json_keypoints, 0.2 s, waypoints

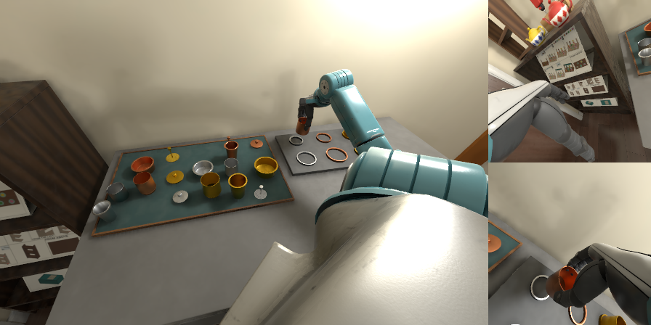R 344 -711 910, 0 0 -100, 67 -74 0, 45, tips 15 15 124, 21 75 125, 4 76 125. L 516 257 1015, 0 0 -100, -100 0 0, 96, tips 15 12 123, 21 -106 124, 4 -106 125. Base. Head -52 45. Camera 133 -64 1329, 44 -55 -71, -79 -62 0
{"right": {"points": [343.3, -711.1, 1030.0, 321.6, -686.7, 910.0, 365.6, -735.0, 910.0], "thumb": [15.5, 15.1, 124.4], "index": [21.4, 75.3, 125.3], "middle": [4.1, 75.5, 125.0]}, "left": {"points": [516.1, 257.1, 1134.7, 458.1, 256.9, 1014.7, 574.1, 256.9, 1014.7], "thumb": [15.2, 12.0, 123.1], "index": [21.2, -105.7, 124.2], "middle": [4.1, -106.2, 125.3]}, "base": [0.0, 0.0, 0.000], "head": [-0.904, 0.787]}

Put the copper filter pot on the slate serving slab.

{"right": {"points": [307.1, -748.6, 1026.0, 290.4, -728.6, 906.0, 322.5, -769.0, 905.9], "thumb": [15.9, 32.1, 121.4], "index": [20.3, 65.1, 124.2], "middle": [3.8, 69.2, 123.9]}, "left": {"points": [516.0, 257.2, 1134.8, 458.0, 257.0, 1014.8, 574.0, 257.1, 1014.8]}, "base": [-0.1, 0.4, 0.000], "head": [-0.890, 0.782]}
